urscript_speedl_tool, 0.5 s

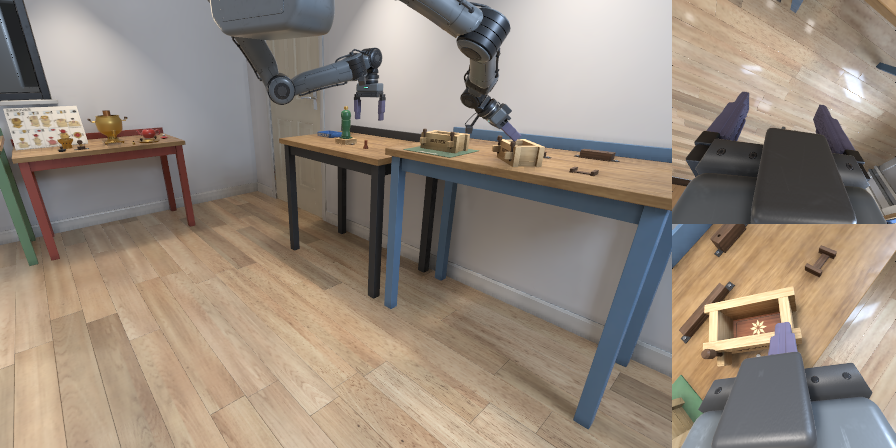R 621 184 1261, 76 65 -5, -9 3 -100, 0. L 129 134 1460, 0 100 0, 82 0 -57, 94. Base. Camera 1148, 0 37 93, 100 1 0

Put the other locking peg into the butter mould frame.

speedl(in_tool([0.038, -0.003, -0.042, 0.00, 0.00, 0.00]), a=5) # right
rq_move(255) # right
speedl(in_tool([0.000, 0.000, 0.000, 0.00, 0.00, 0.00]), a=5) # left
rq_move(0) # left
set_base([0.000, 0.000, 0.000])
